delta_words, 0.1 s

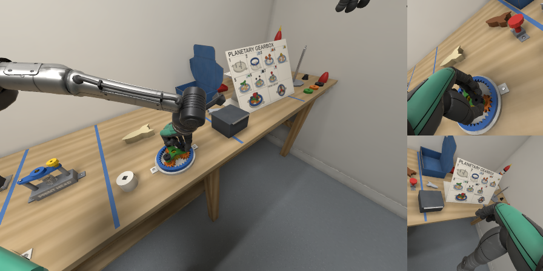R 239 -2 265, -1 100 0, 9 0 100, 96, tips 15 -12 123, 21 106 124, 4 106 125, -13 107 122, -28 104 102. L -92 330 327, 0 100 0, 70 0 -72, 16, tips 16 -31 124, 24 -61 125, 6 -63 125, -10 -40 64, -21 -39 57. Base. Camera 385, -4 66 75, 100 7 0

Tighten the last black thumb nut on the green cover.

R right 0 tipaway 0 L left 1 near 1 cw 29 close 15t502475490i498513495m500512495r500500497l501500498 B500500500
